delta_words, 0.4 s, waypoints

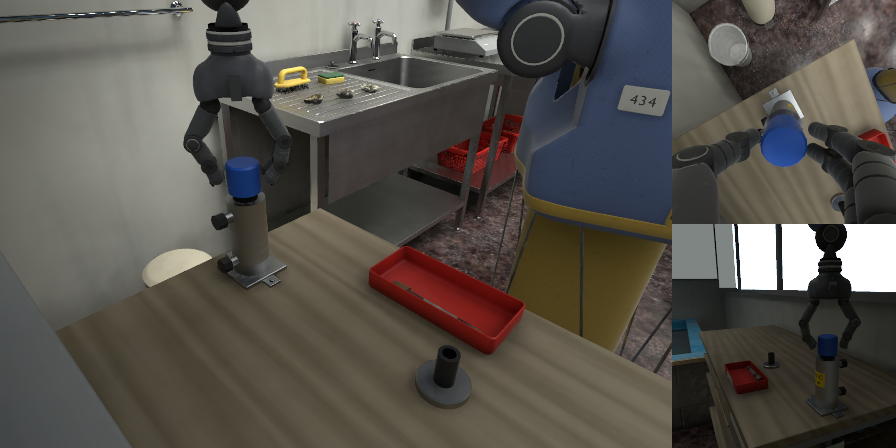R -141 282 635, 1 100 0, 97 -1 25, 61, tips 0 -43 177, 15 41 178, -15 41 178. Base. Camera 474, 1 51 86, 100 -2 0

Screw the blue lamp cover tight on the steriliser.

R right 1 down 1 away 1 ccw 45 open 1t500499500i500500500m500500500 B500500500
